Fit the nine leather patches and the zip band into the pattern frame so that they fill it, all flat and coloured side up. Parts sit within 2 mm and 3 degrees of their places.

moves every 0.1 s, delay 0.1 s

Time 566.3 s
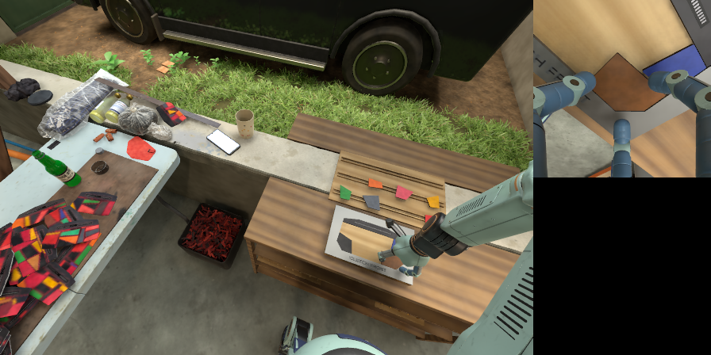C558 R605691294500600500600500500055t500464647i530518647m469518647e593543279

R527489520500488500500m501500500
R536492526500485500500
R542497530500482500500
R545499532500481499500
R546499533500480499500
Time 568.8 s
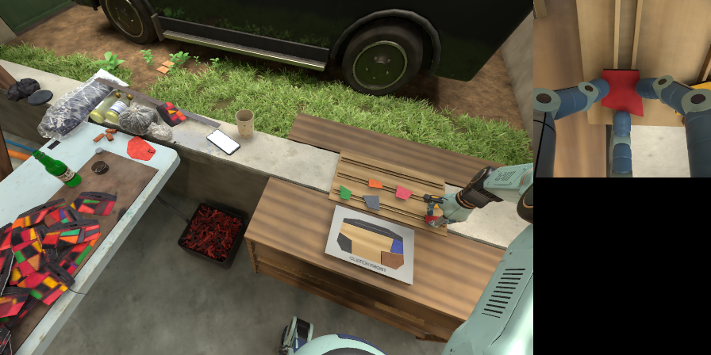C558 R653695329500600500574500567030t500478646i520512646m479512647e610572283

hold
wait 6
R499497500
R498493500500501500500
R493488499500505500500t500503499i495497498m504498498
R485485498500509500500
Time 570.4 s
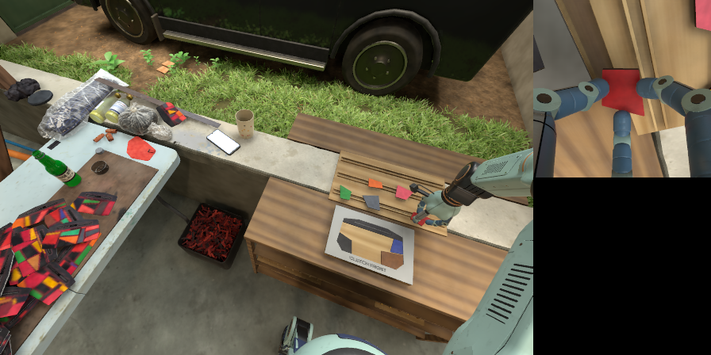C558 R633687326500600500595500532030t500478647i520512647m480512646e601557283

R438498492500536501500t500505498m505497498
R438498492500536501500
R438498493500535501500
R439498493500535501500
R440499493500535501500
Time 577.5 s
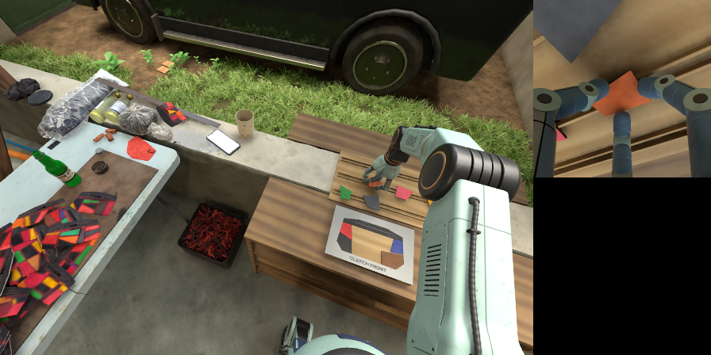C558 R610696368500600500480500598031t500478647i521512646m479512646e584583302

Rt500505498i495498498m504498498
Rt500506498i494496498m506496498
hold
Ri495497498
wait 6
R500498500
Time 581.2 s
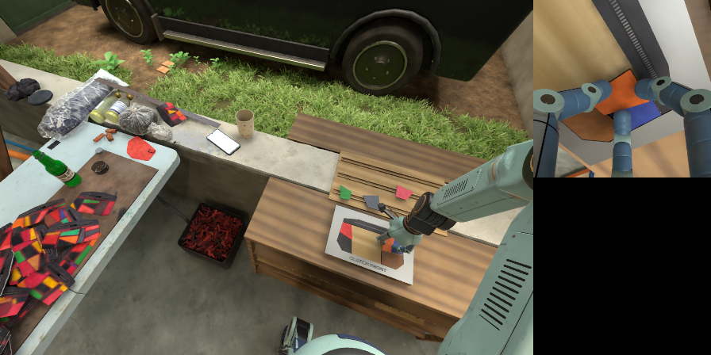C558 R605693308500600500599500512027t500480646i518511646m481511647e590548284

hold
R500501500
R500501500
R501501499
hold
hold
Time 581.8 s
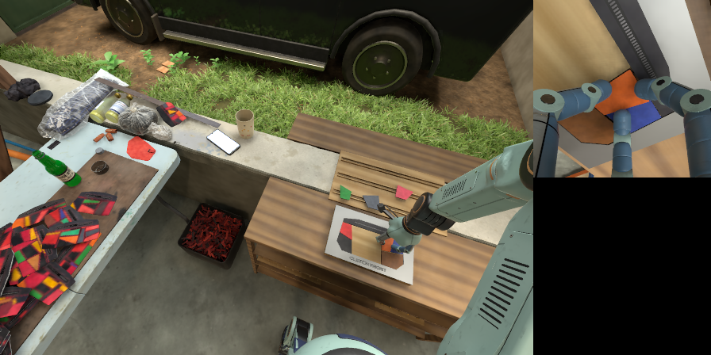C558 R605694308500600500599500513027t500480647i519511646m481511647e590549285

hold
hold
Rt500498500i501501500m499501500
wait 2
Rt500498500i502501500m498501500
Rt500498500
Rt500497500
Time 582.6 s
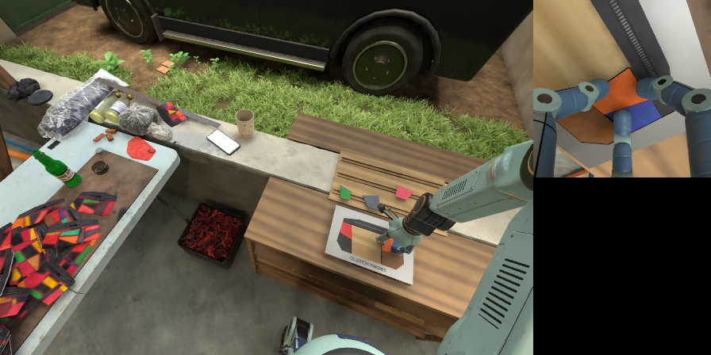C558 R605694308500600500599500513030t500477647i520512646m480512646e590549285

Rt500497500i502501500m498501500
Rm498501500
Ri502501500m497501500
Ri502501500m497501501
Rm497502501
Rm497502501
Rt500493500i505503501m494504500
R500497500t500490500i508505501m490506500
R502493501t500491500m489506500
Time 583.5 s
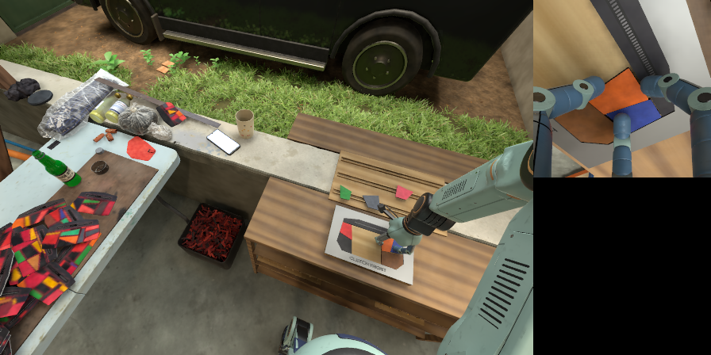C558 R605694308500600500599500513042t500471647i525515646m475515646e590549285

R507488504m494503500
R513485509500499500500i502501500m499501500
R522485516500497500500m502499500
R531489522500496500500
R541493528500496500500
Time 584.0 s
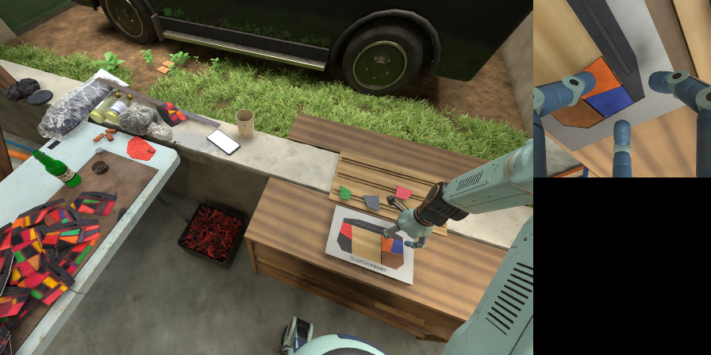C558 R613687314500600500599500515056t500464647i531518647m468518646e591545282

R547497533500495500500
R551499536500494500500
R551500536500494499500
R551500536500494499500
R549500535500494499500
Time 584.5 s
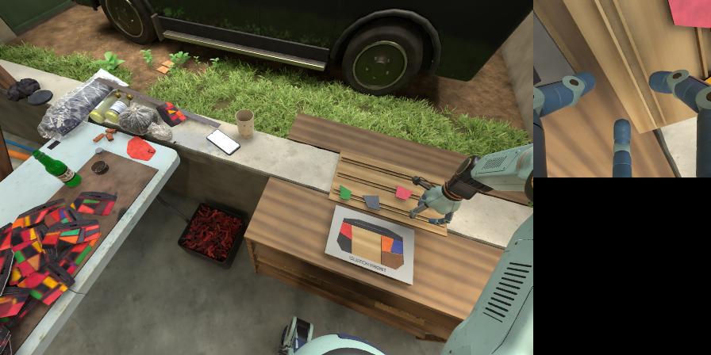C558 R640685332500600499597500526056t500464647i531518647m469518646e601558284

R544504531501495499500
R537509526501496499500
R528513520501497499500
R518515514501498499500
R510513508
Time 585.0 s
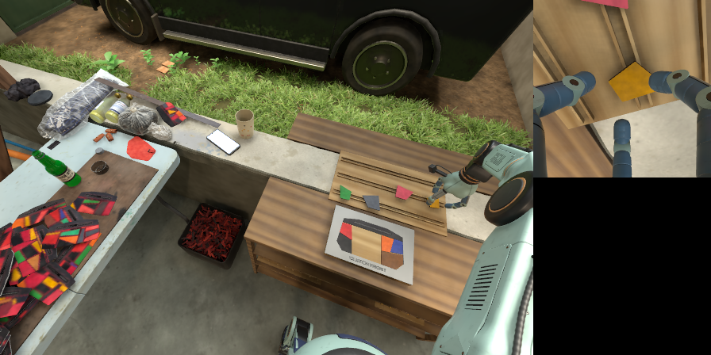C558 R659689345500600499594501533056t500464647i531518647m469518646e609584288

R504509503
R501505501
hold
hold
hold
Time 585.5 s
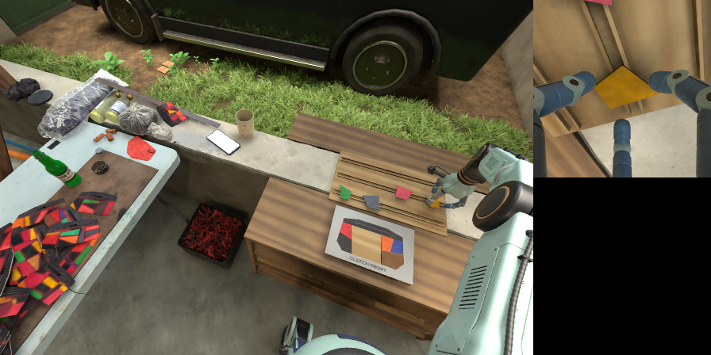C558 R662693347500600500594500534056t500464647i531518647m469518646e610592288

R499505500t500503499i496498499m503498499
R499509501t500508498i490494497m510494497
Rt500504499i495497499m504498499
R500502501t500508498i490494497m510494497
R500500500t500497502i505502502m496502502
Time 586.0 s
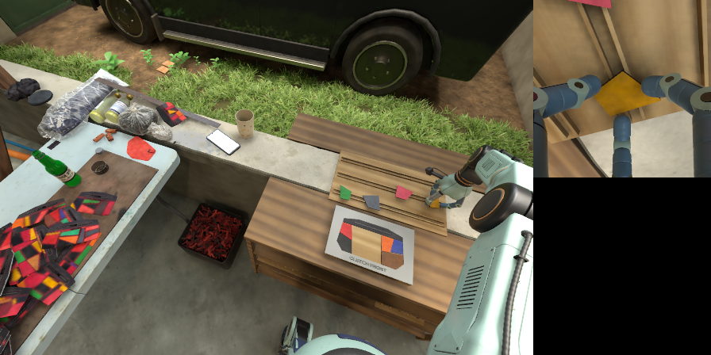C558 R661695348500600500594500534042t500470645i524514645m475514645e610594288

hold
Ri507504502
Rt500498500m497502501
Rt500506500i494497500m505497500
Ri490495500m509495500
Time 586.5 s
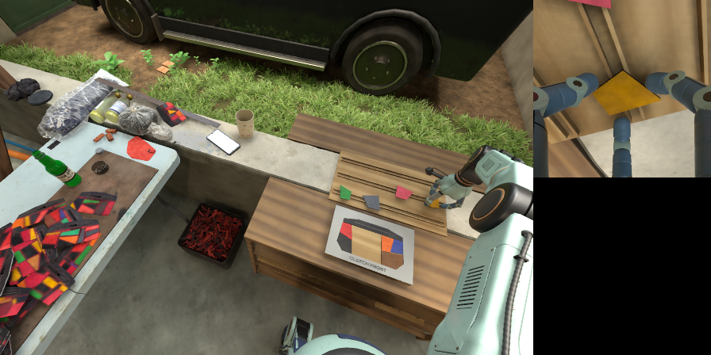C558 R661695347500600500594500534050t500467647i529516647m472516647e610594288

Rt500503500i496498500m504498500
Rt500505498i495497498m506497498
Rt500505500i497498500m503498500
Rt500504499i496497499m504498499
Rt500503499i495497498m504497498
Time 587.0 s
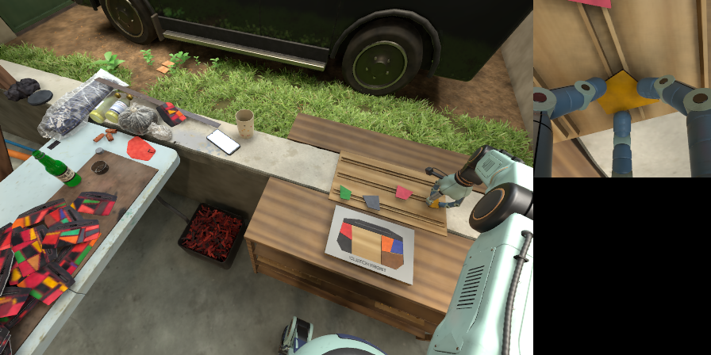C558 R661695348500600500594500534032t500476646i521512646m480512646e610594288

hold
Ri496498498
hold
hold
Rm505498499
hold
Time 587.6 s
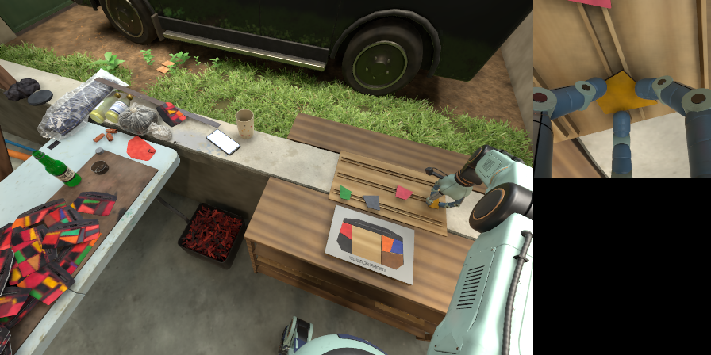C558 R661695348500600500594500534031t500475646i519511646m479511646e610594288

hold
hold
hold
R500497500
R499493500
R494488497
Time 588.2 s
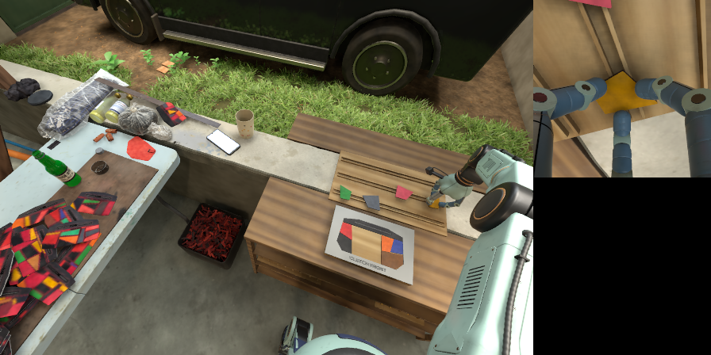C558 R661695347500600500594500534031t500475646i519511646m480512646e610594288

R487484493
R477484488
R468487482500501501500
R459492477
R451496473499501500500
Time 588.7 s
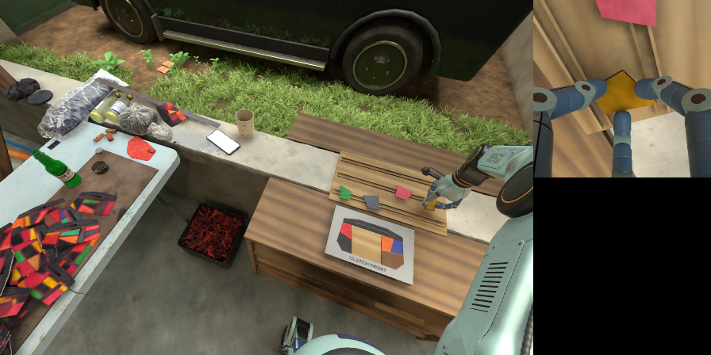C558 R649687341500600501594499533031t500476646i519511645m480512646e606574287

R447498471499502500500
R447498470
R447498470499501501500
R447498471499501501500
R446498471500502501500
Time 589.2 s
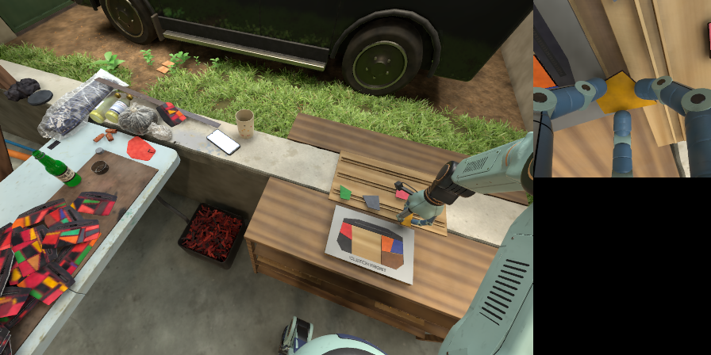C558 R620686325501600500595499531030t500476646i519511645m480512646e594553285

R447498471
R447499470499501501500
R448500471499501501500
R454503475499501501500
R462508479
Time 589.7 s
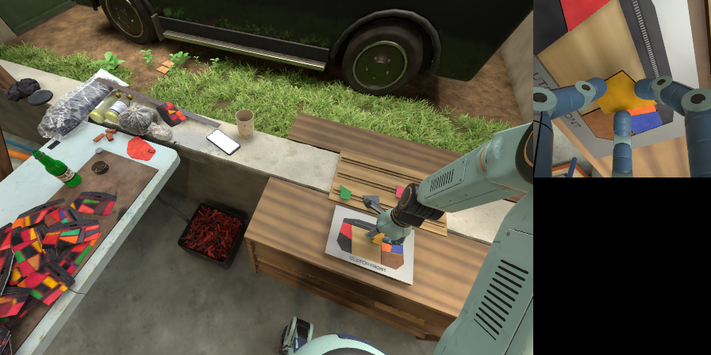C558 R592685310501600501596499528030t500476646i519511645m480512646e581541283

R472513485500501501500
R481514490
R489512494
R496509498
R499506500
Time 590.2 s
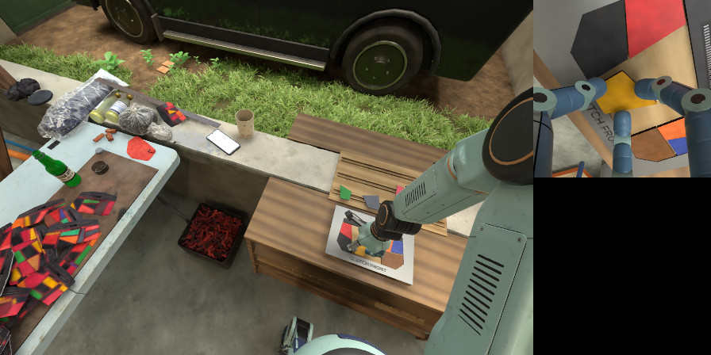C558 R580691303500600500596500527030t500476646i519511645m480512646e575543287

hold
hold
hold
R500501500500501500500
R500502501
R500502501
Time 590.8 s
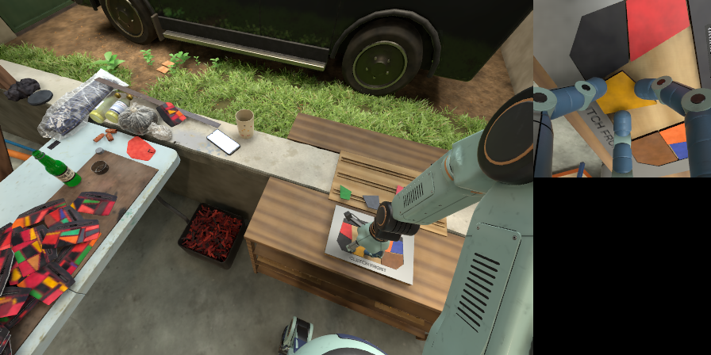C558 R580693304500600500596500527030t500476646i519511645m480512646e576544288

R500502500
R500502500
hold
R500501499
hold
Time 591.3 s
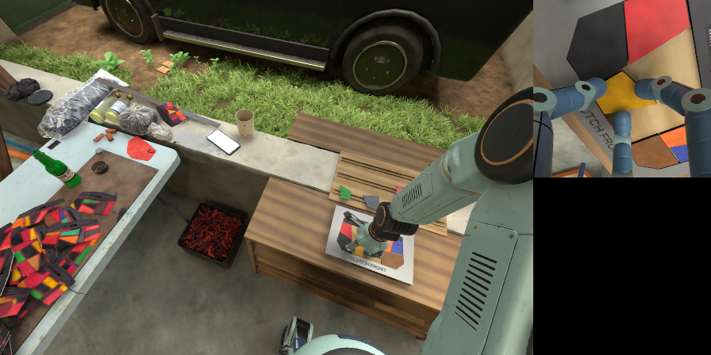C558 R580694304500600500596500526030t500476646i519511645m480512646e576545289

R500500499
hold
hold
Rt500498500i501501500m498501500
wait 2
Rt500497500i502501500m498501500
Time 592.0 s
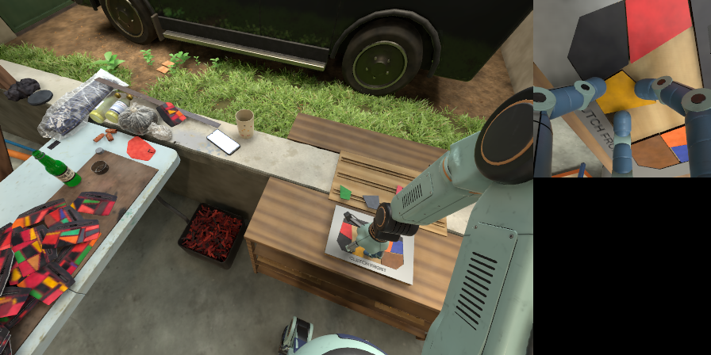C558 R580694304500600500596500526031t500475646i519511645m480512646e576545289

Rt500497500i503502501m498501500
Rt500496500i503502501m498501500
Rt500496500m498501500
Rt500496500
hold
Rt500498500
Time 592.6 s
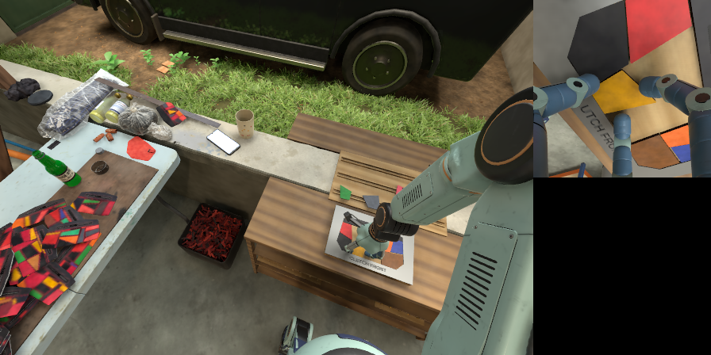C558 R580694304500600500596500526041t500468646i522513646m476514646e576545289

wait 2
R500496500t500492500i513507500m488506500
R501492501
R503488506500499500500
R507485513500498500500i505503500
R512486522500496500500m499501500
